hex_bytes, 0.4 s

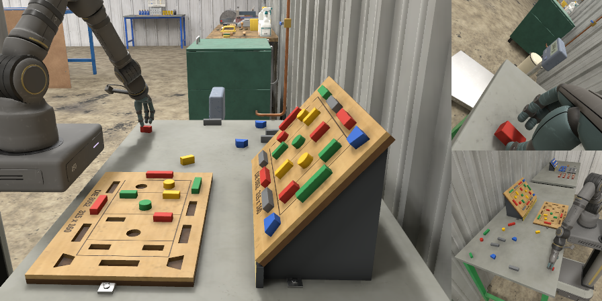R -276 395 1374, -1 100 0, 30 0 96, 27, tips 12 19 104, 18 59 106, 3 59 106. Base. Camera 433, 0 34 94, 100 1 0

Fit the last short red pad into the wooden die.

7FC8038767EA8097FFD9080284080180078E802800797802800800800
